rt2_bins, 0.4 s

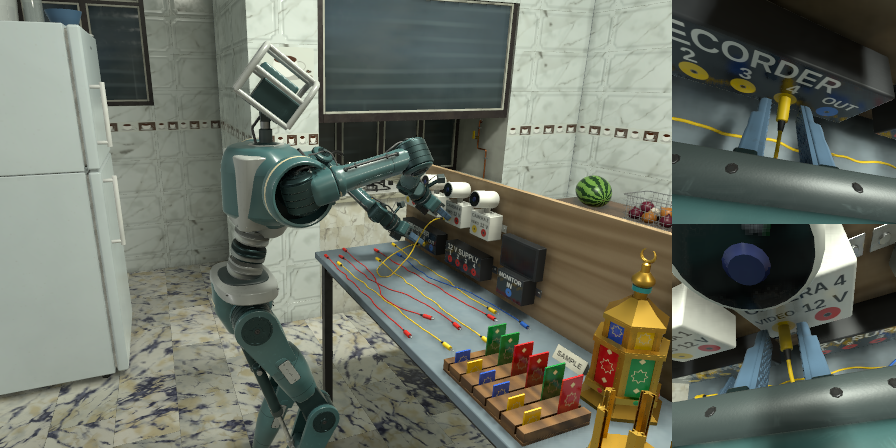R 653 -18 225, 79 7 -61, -5 -98 -18, 27. L 657 138 80, 79 -14 -60, -5 -98 17, 27. Base. Camera -341 -1304 663, 39 87 -29, 91 -41 0

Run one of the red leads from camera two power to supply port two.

0 68 111 146 125 128 95 192 90 135 144 134 128 178 193 128 128 128
